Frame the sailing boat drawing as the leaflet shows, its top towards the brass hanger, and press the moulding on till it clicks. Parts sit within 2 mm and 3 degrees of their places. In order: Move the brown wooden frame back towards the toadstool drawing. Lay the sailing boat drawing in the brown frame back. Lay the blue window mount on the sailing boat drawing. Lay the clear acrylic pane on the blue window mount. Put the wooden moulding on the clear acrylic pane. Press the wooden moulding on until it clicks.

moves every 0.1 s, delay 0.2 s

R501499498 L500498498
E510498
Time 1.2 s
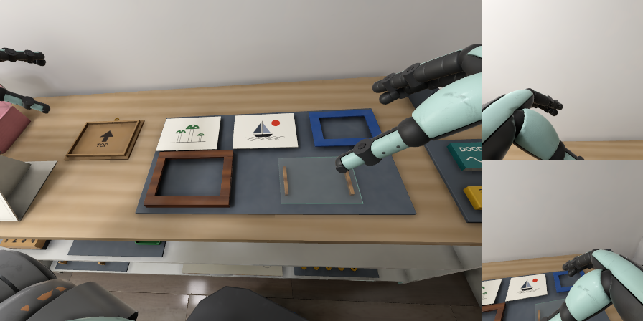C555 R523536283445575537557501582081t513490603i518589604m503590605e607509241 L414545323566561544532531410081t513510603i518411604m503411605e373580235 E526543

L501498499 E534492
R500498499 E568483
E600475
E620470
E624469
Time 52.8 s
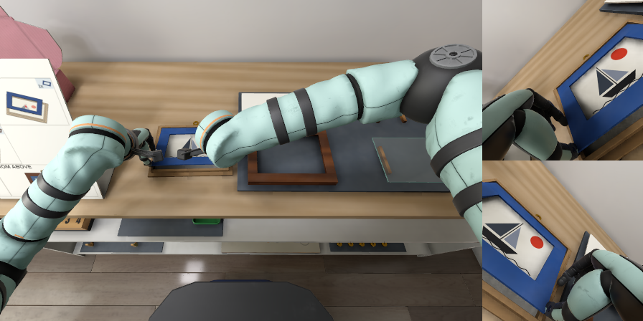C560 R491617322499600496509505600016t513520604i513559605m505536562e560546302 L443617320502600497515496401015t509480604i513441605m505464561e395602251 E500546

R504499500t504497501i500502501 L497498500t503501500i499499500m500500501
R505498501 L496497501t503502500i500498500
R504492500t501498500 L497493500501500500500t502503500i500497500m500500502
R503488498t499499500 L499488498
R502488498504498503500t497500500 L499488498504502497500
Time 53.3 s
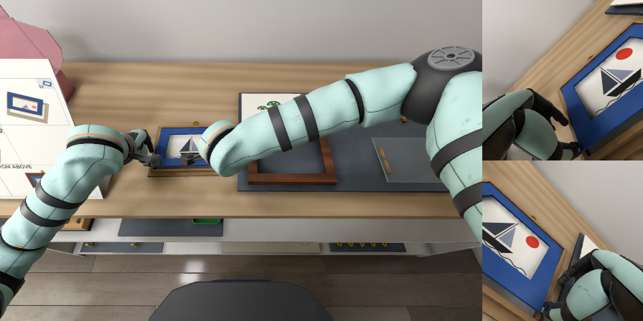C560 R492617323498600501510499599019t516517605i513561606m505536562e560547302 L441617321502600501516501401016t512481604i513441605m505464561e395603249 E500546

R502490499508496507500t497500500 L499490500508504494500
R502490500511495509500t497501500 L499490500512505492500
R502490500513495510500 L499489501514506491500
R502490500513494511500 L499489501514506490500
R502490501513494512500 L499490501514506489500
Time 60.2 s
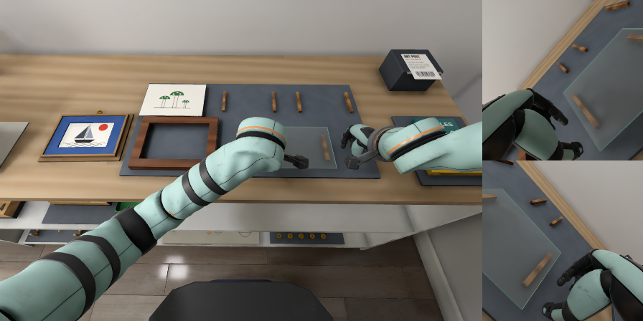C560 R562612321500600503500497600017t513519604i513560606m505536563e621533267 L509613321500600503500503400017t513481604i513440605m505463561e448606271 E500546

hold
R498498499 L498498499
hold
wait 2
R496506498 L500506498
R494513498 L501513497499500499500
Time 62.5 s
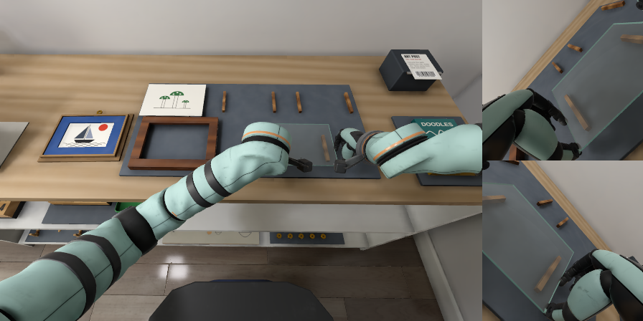C560 R558615321500600503500497600017t512519604i512560605m505536563e619535270 L511615321500600502500502400017t511481604i513440605m505464561e450605271 E500546

hold
hold
hold
L500497498 B500503500
B500511500
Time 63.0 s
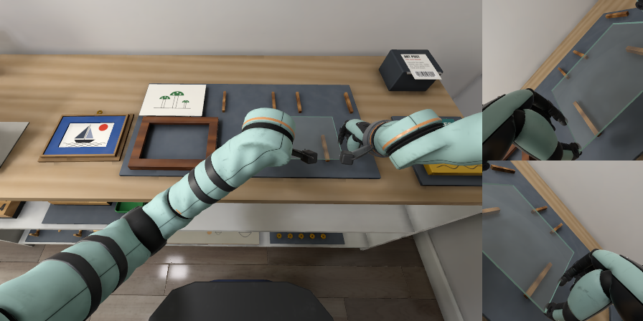C560 R558608321500600503500497600016t511520604i512560605m505536561e619532268 L511608321500600502500502400017t511481604i513440605m505464561e453605271 E500546

R497497499500500500500 B500522500
B500534500
B500544500
B500552499
B500559499
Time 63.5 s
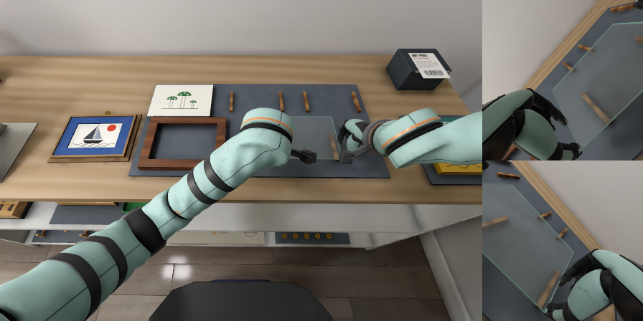C560 R557608321500600502501498600016t511520604i512560605m505536561e617531269 L510608321500600502500502400017t511481604i513440605m505464561e451605271 E500546

B500563500
B500564500
R498498499 B500564500
B500561500
B500556500
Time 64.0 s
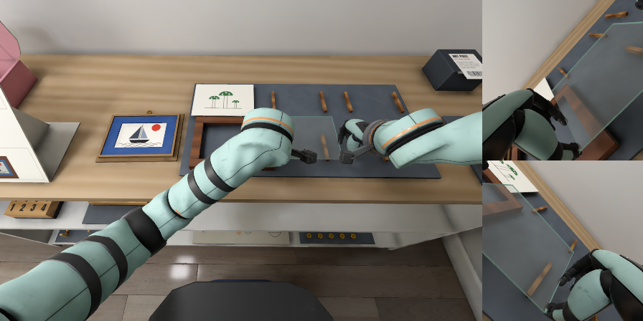C560 R558608321500600502500498600016t511520604i512560605m505536561e616531268 L511608321500600502500502400017t511481604i513440605m505464561e450605271 E500546

B500548499
B500538499
B500528500
B500516500
hold
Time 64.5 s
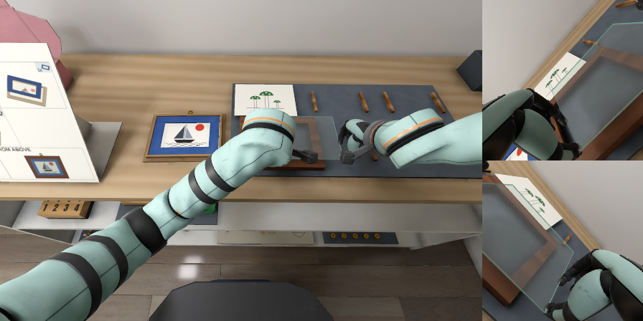C560 R559608321501600502501498600016t511520604i512560605m505536561e621531268 L512608321501600502500502400017t511481604i513440605m505464561e455605271 E500546

hold
hold
hold
hold
R486497500 L488498500
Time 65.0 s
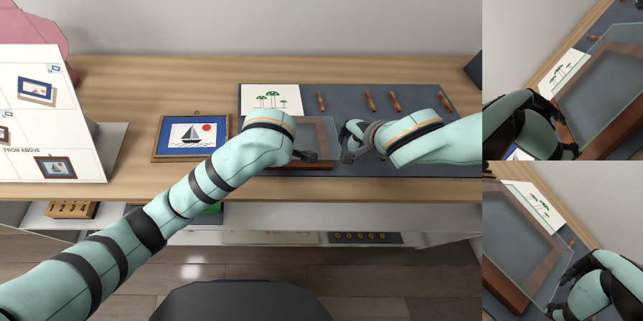C560 R558608321500600502501498600016t511520604i512560605m505536561e619531268 L511608321500600502500502400017t511481604i513440605m505464561e453605271 E500546

R475497502 L478498502
R464497505499499500500 L466498504499500500500e473502503
R455497506498499500500 L457498505498500500500e458496510
R450497507498499500500 L452497506498500500500e452493510
R449496507 L451496506498499500500e456495503
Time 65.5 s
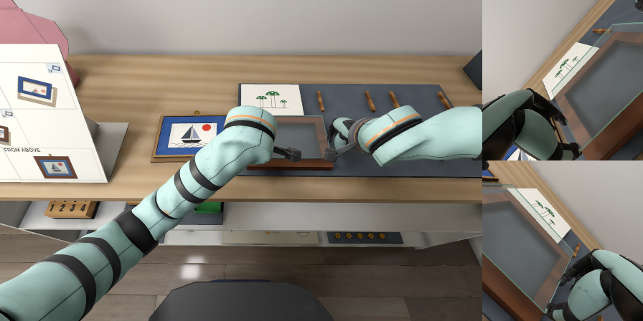C560 R549608322500600502500498600016t511520604i512560605m505536561e613533276 L502608322500600501500501400017t511481604i513440605m505464561e446606271 E500546

R449496506499499501500 L452496505498499500500e461497497
R449496506498499501500 L452497505498500500500
R449496506498499500500 L451497506498500500500
R449496506499499500500 L451497506498499500500
R449497507499499501500e451501517 L452497505498499500500
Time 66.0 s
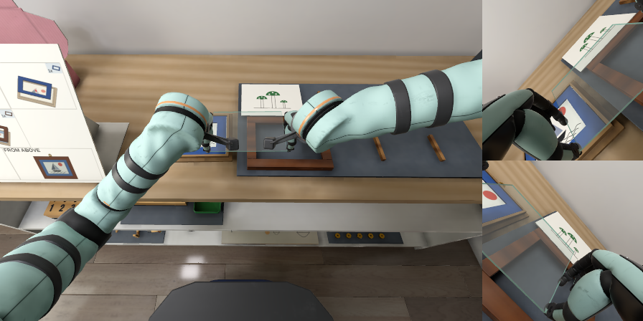C560 R524607326500600498499502600016t511520604i512560605m505536561e592534293 L477607325501600498501498400017t512481604i513440605m505464561e423604270 E500546

R450497506498499501500e453502513 L453498505498500501500
R454500506498499500500 L456502506497500500500
R460505506497499500500 L462506505496500500500
R474511504496500500500 L476512504495500500500
R488513502496500500500 L490515503496500499500
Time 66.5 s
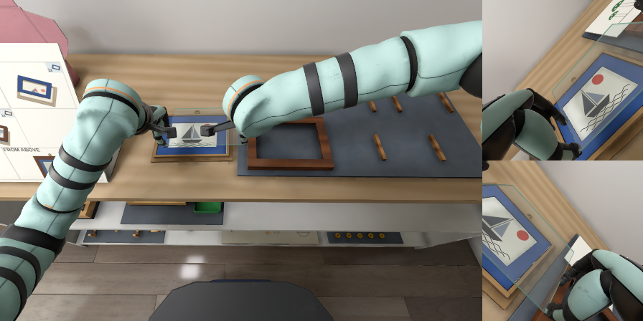C560 R498607330501600493498507600016t511520604i512560605m505536561e568535301 L451608328501600493502493400017t511481604i513440605m505464561e406601263 E500546

R496509501 L498509501498500499500
L501502499499500500500
L502498498
hold
hold
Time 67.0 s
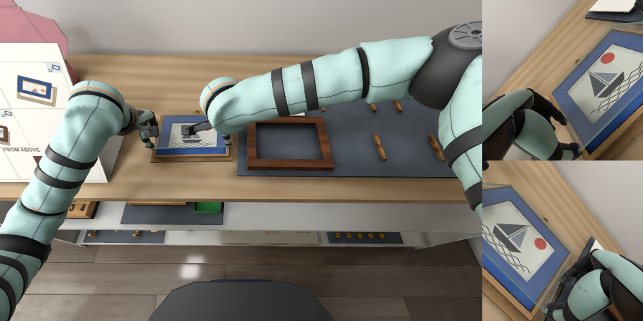C560 R490613331502599488498512599016t511520604i512560605m505536561e560540302 L444614330502599487502487401017t511481604i513440605m505464561e402601260 E500546

R499500498 L501500499501500500500
R499501497501500500500 L501502498
R499502498 L501502498501500500500
R498502499 L501502499
R498501499 L501501499
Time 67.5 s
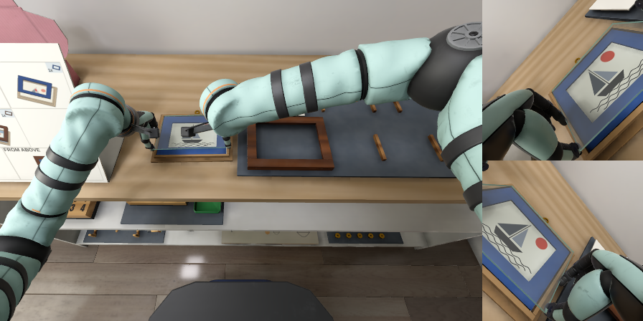C560 R490613331502599488498512599016t511520604i512560605m505536561e560541302 L443615329502599488503488401017t511481604i513440605m505464561e402602259 E500546

R497500499 L500499499
R498501499501500502500 L500498500501500501500
R500502499501500503500 L502499500501500502500
R501501500
R500500500501499501500 L503499500
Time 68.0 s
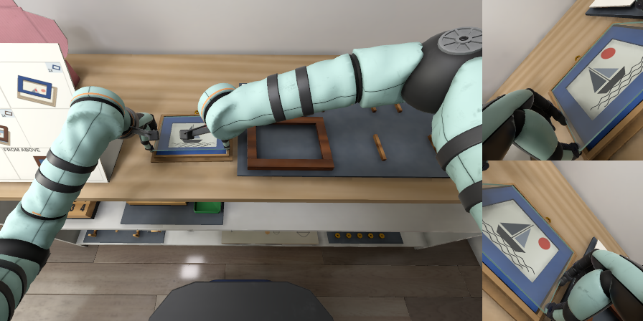C560 R489615331501599489498511599016t511520604i512560605m505536561e559542302 L442616330501599489503489401017t511481604i513440605m505464561e402602259 E500546

hold
R499498499 L502498499501501500500
hold
L502498499500500500500
hold
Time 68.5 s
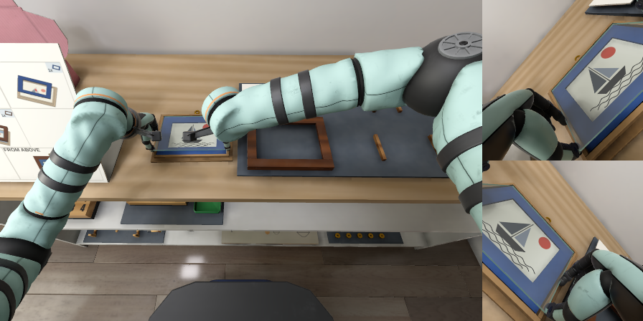C560 R490616332500599490497510599016t511520604i512560605m505536561e560543302 L443616330500599490503490401017t511481604i513440605m505464561e402602259 E500546

hold
hold
R500498499500504501500 L501498499500496500500
R501498499501508501500 L501498499501493500500
R501498499503507500500 L501499499503493500500
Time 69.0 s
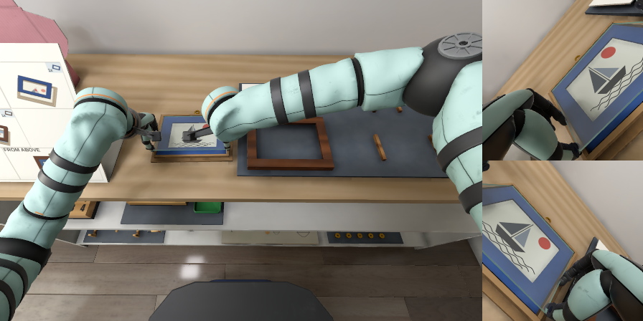C560 R490616332500599490497510599016t511520604i512560605m505536561e560543302 L443616330500599489503489401017t511481604i513440605m505464561e402602259 E500546

R501498499506506500500 L500499498506494500500
R501499498509504501500t502499500m500500502 L500499498509496500500
R501499498510503501500t503499500 L501499498510497500500
R502499499507502500500m500500501 L500499499507498500500
R503499500t504497501i500501501 L498499500
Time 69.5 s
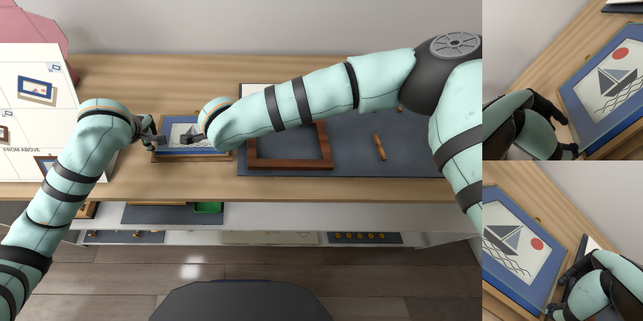C560 R490617332497600500509500600016t510520604i513560605m505536562e558543302 L442617330501600500514499401017t511481604i513440605m505464561e403604256 E500546

R504498500t504497501 L497499500
R505497500t503497500 L497497500t501501500i500499500m500500501
R504493499 L497493499m500500502
R503488499t499500500 L498488499i500498500
R502488499504498503500 L499488499504502497500
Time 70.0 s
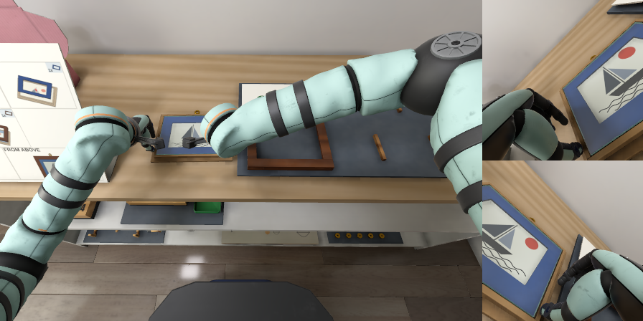C560 R492616332498600504510496599020t514516605i513561606m505536562e559543302 L441616331501600504516504401018t513482604i513440605m505464561e401605254 E500546

R501491499507496506500t498501500 L500490499508504494500
R502491500510495509500 L499490500510505491500
R502490501512494510500 L498490501512506489500
R502490501513494511500e519506498 L498490501514506489500
R501490501513494511500 L498490501514506489500
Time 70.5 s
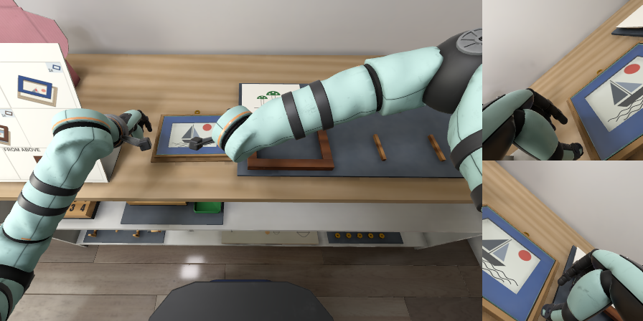C560 R492611333487598516505485599019t513517605i513561606m505536562e564542302 L440611332512598515510514402019t513482604i513438605m505464562e397604250 E500546

R501490501512493511500 L499491501513506489500
R501491500512493511500e521517495 L499491501512506489500
R501492500510495509500e518519495 L499493501510505491500
R501494501507497506500e513516495 L499495500508504494500
hold
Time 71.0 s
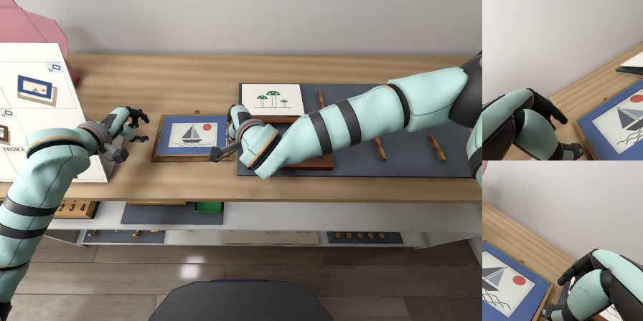C560 R491606335465587534499463593019t513517604i513561606m505536562e575547300 L439606333533587535504536407019t513483604i513438605m505464562e393605237 E500546

R501498499 L500498499
hold
hold
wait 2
L502498499
R502498499
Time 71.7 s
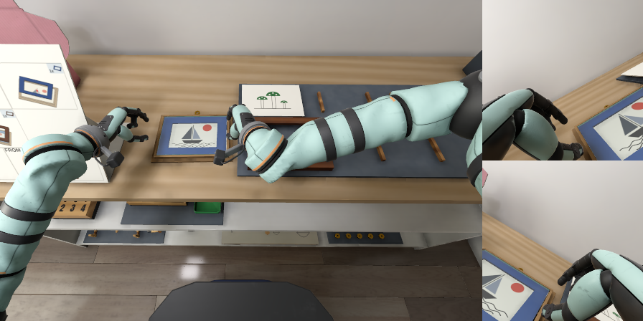C560 R491605335461585537498460591019t513517604i513561606m505536562e578551299 L439606334537584538503540409019t513483604i513438605m505464562e392606234 E500546

hold
R501499499 L501498499
hold
hold
R512498499499500502500t500502500i500497500 L510497499499500501500
R524498499497499503500m500500499 L521497499497500502500t500499500i500501500m500500499
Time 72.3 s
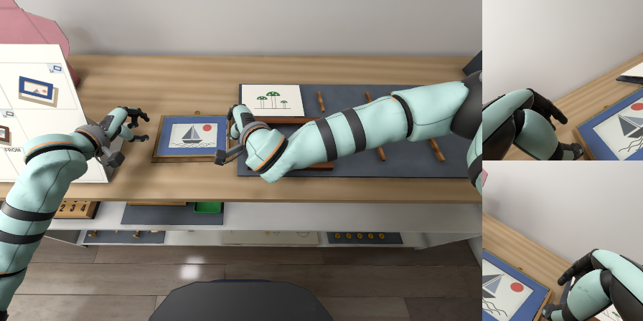C560 R492605335461585537498460591019t513517604i513561606m505536562e578551299 L440606334538584538503540408019t513483604i513438605m505464562e392606234 E500546

R537499499495499504500i500499500m499500500e536489487 L531497499495500503500m500499500
R546499498493500506500e543485481 L538497499493499503500m500500499
R549499498492499506500m500500501e545485476 L542497499492499504500
R550499498491499506500e545485471 L542496499492500504500
R550499498491499506500e541485468 L542497499492500504500m500500501
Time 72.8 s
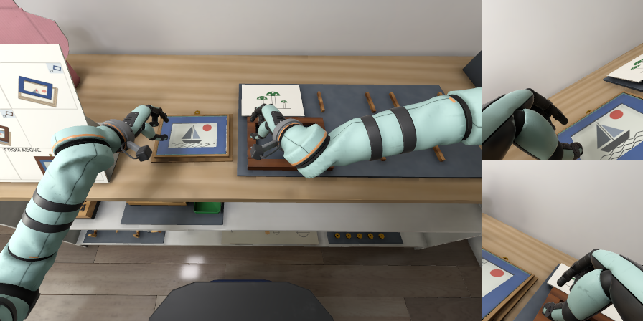C560 R506605335456584530500466594017t513519605i513560606m505536562e594547293 L452606334534588532503533406018t513482604i513439605m505463562e400609243 E500546

R550499498492499506500e535485467 L542497499492500504500m500499500
R550499498492499506500 L542497498492500504500m500500499
R550499498492499505500 L542497498492500504500m500500499
R549499498492499505500 L542497499492500504500
R549500498492500506500 L541498499492500504500e540493522
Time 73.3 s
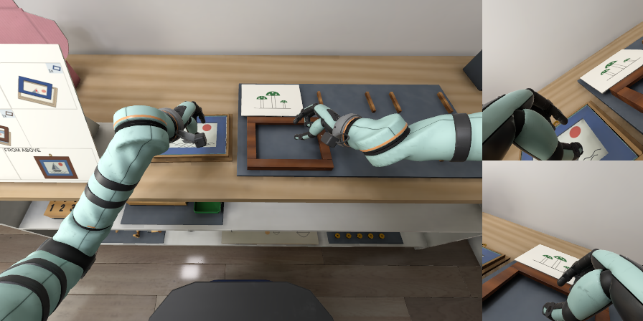C560 R536606334445582515501483599017t513519605i513560606m505536563e615539276 L477605333527595517501517402018t513482604i513439605m505463561e418610260 E500546

R546504498492500506500 L538502499492500503500e527488523
R539508498493499505500 L533507499493500503500e514485522
R524514499495499503500 L519513499e504491512
R508516499 L507515499499500500500e497499501
R500510499 L500510499
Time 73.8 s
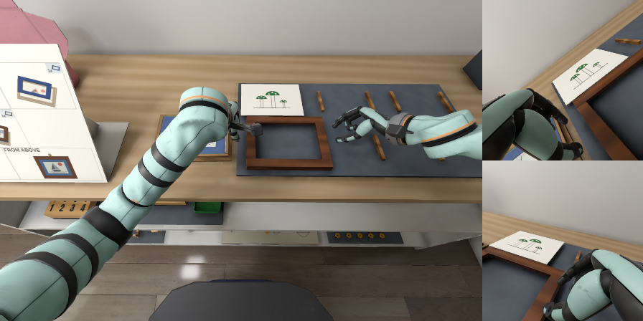C560 R560609333437577503501497600017t513519605i513560606m505536563e624534261 L497608333520598504501503400018t513482604i513439605m505463561e435605272 E500546

hold
hold
hold
hold
hold
R498498499 L498499499
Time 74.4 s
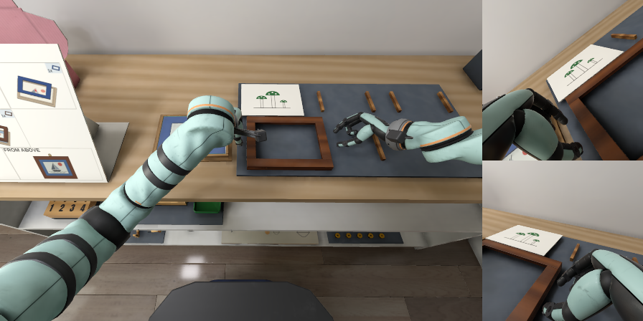C560 R561613333437577502501498600017t513519605i513560606m505536563e625538261 L498612333520598503501503400018t513482604i513439605m505463561e434605272 E500546

R497498499
hold
hold
hold
R497505501500501500500 L501506501499500500500
R495511502500502499500 L503512503499501501500
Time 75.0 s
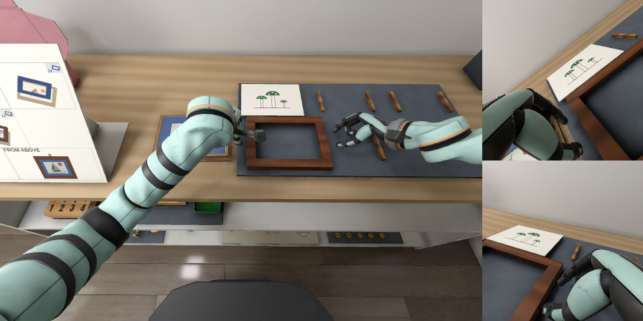C560 R560613333437577502501498600017t513519605i513560606m505536563e625538261 L498612333520598503501503400018t513482604i513439605m505463561e434605272 E500546

R496511501 L503512502
R497508500 L502508500
R496503499 L502504498
R494500499 L503500498
R494498499 L504498499
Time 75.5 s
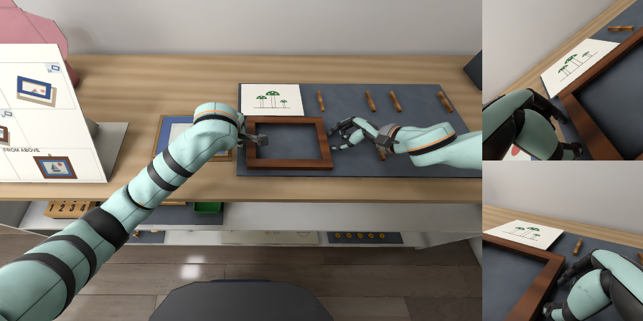C560 R559618334437578503503498600017t513519605i513560606m505536563e624542262 L499617334519598502500502400018t513482604i513439605m505463561e434606271 E500546

R495498499 L504498500
R496498499
Rt502500500
R497499499 L501498498
hold
R497497499t503500500i501500499 L501497499
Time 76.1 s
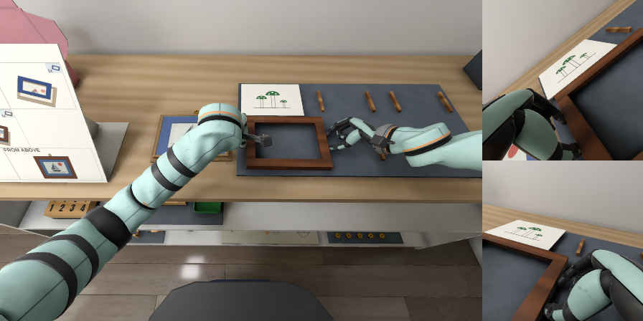C560 R557618334437578503503498600017t511519604i512560606m505536563e624543264 L501617334519598502500502400018t511482604i513439605m505463561e435606272 E500546

R497488499 L501487499
R497477499t504500500 L501477498e505493508
R497473498i501499500 L501473498e502489513
R497475498t502501500i500500501m500500499 L501475498e499486515
R497485499 L501484499e499490510
Le500495504
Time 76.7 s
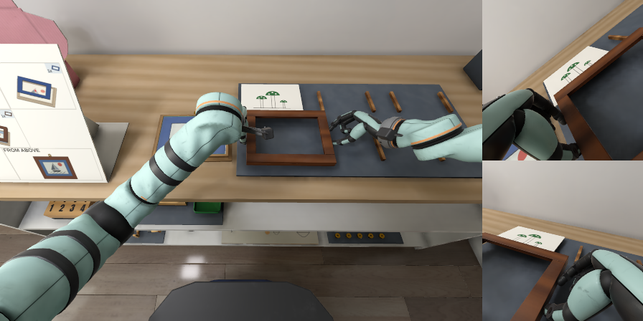C560 R557612334438578503503498600017t511518604i513560605m505536563e624536263 L501612334519598502500502400018t511481604i512439605m505463561e436603274 E500546

R497498499t502501500i501499500m500500499
hold
R495497499 L498498498
R485497501 L489497499
R473498503500499500500 L477498502
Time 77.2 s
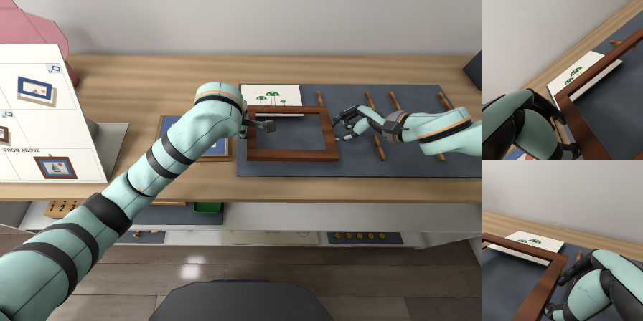C560 R557608334438578503503498600017t511519604i512560605m505536561e623533262 L501607334519598502500502400018t511481604i512439605m505463561e436601277 E500546

R460498505e484505527 L464498504500500499500
R451498507e478506533 L454498505e465500493
R446498508501498500500e474508535 L450498506e462497490
R445497507e470508535 L449498506500499500500e463495488
R445498506 L449499506500499500500
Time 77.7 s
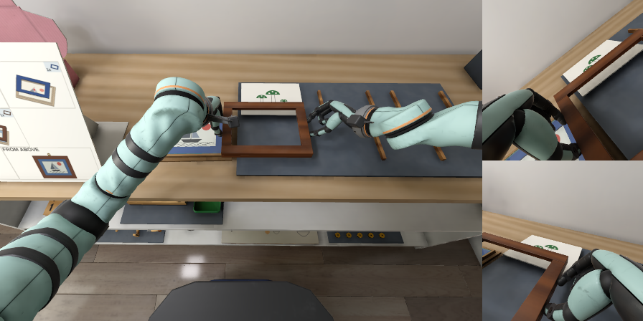C560 R539607337438578503502498600016t511519604i512560605m505536561e617535272 L483606336519598502501502400018t511481604i512438605m505463561e424602274 E500546

R445497508 L448498506
R445497508501499500500 L448498506501500500500
R446498507e458506528 L449499506501499500500
R450502506500499501500e458508525 L453502505
R456507505e463513519 L459505504499500500500
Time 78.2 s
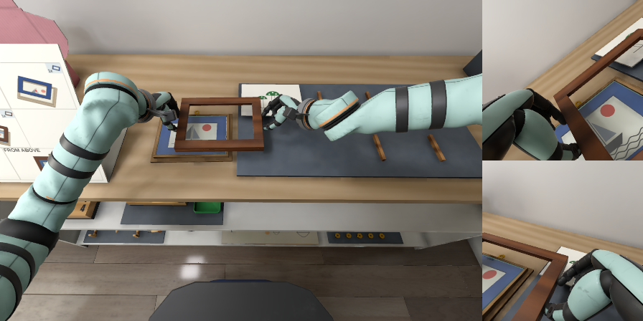C560 R511607342438578502500497600016t511519604i512560605m505536561e600539289 L455607340519598503502503400018t511481604i512439605m505463561e405599266 E500546

R471514502499499502500 L475511502498500501500
R486516499498499502500 L490513499498500502500
R495511497 L499509498
R498503498500500501500
hold
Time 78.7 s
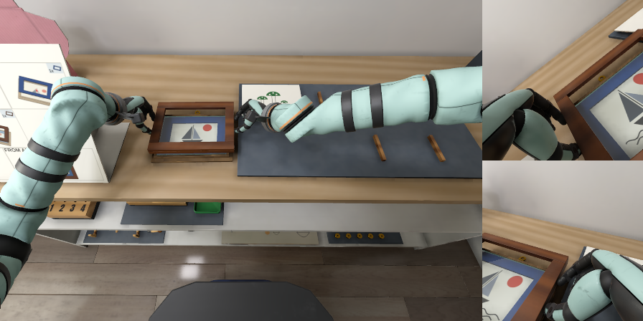C560 R496614344437577499499500600016t511519604i512560605m505536561e585545297 L440613341518598501503500400018t511481604i512439605m505463561e397598259 E500546

hold
R499500494499500501500 L502499496499501500500
R499502492497500501500 L502500493497501501500
R499503494498500501500 L502501495
R498504496499500501500 L502502497
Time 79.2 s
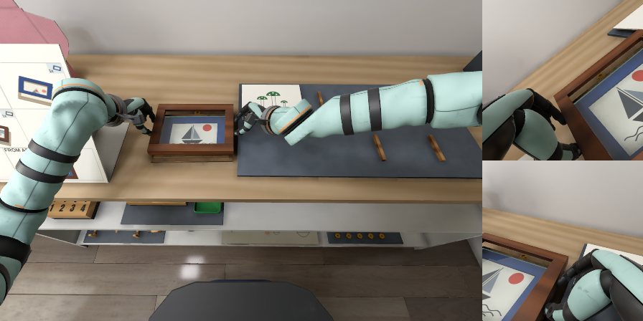C560 R496615343436577499500500600016t511519604i512560605m505536561e585547297 L439613341518598500503500400018t511481604i512439605m505463561e396598259 E500546

R497502496 L501502496
R496499496 L499500495
R496499496502500499500 L499502496501500499500
R497501497504500498500 L501505497503500498500
R498502497 L502506498503501498500
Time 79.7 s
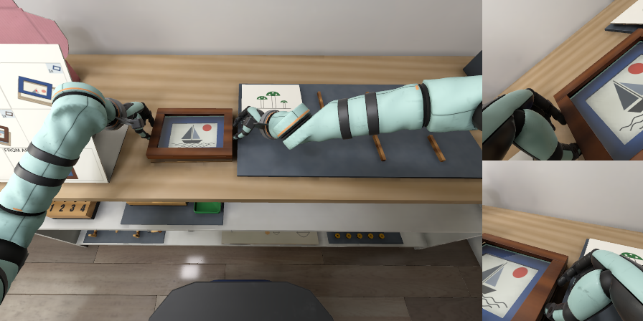C560 R495617341436576498500502600016t511519604i513560605m505536561e585548297 L438615339517599498503498400018t511481604i512438605m505463561e395598257 E500546

R498503498502499499500 L502506498502501498500
hold
R499500498
hold
hold
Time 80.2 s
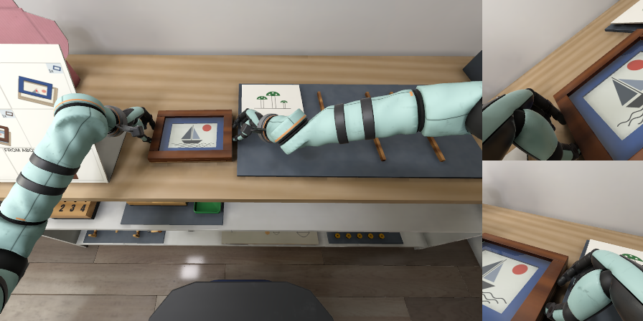C560 R495618341438578501500498600016t511520604i512561605m505536561e585551297 L438618339519598502503501400018t511481604i512438605m505463561e395601254 E500546

R502500499 L498500500501500500500
R504500499t501499501i500499500 L495500500501499499500
R504495499t501498501i500501500m500500501 L496495500t501501500m500500501
R503489499t501497500 L498489499t501502500
R501486499 L500486499
R498487499t500499500i500501500 L503487499m500500501
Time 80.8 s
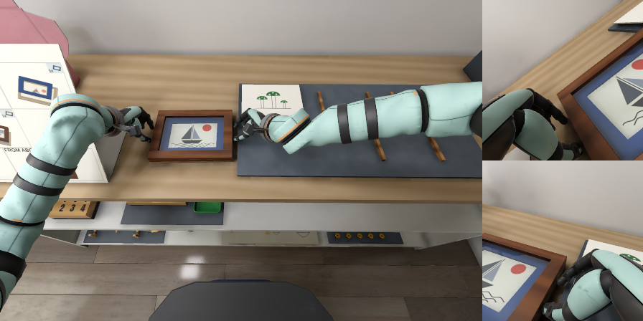C560 R496617341437578501500498600017t512519605i513560605m505536561e586551297 L437617339520598503503502400018t512482604i513439605m505463561e395600253 E500546

R493492499 L507491499
R489496499 L511495499
R489498499 L512498500
R491500499 L510500499
R495502499 L506503499
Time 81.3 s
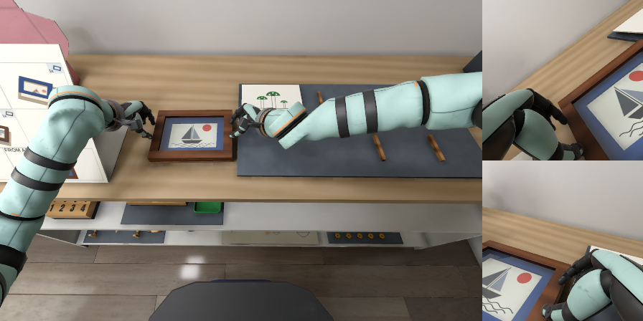C560 R492614341437578501500498600019t513517605i513562606m505536562e584548298 L440613339520598503503502400020t513483604i513439605m505463562e395599256 E500546

R499504499 L502504499
R501505499 L500505499
R501506499 L500505499t500500501
R500507499 L500506499
R499507500500500500500t497499500 L500507500
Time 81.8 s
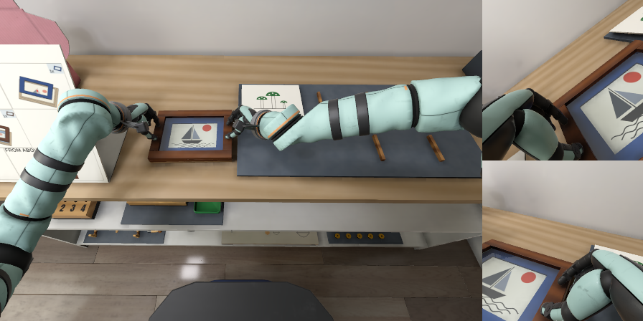C560 R490615341437578501499498600019t515518605i513562606m505536562e582550299 L442615340520598503503502400019t513482604i513439605m505463562e396600257 E500546

R499507500 L500507501t499502501
Rt496498500i499499500 Lt499503501
Rt495498500
Rt494497500i498499500 Lt499504501
R498506500t494495500i498501500 Lt499506501i499498500
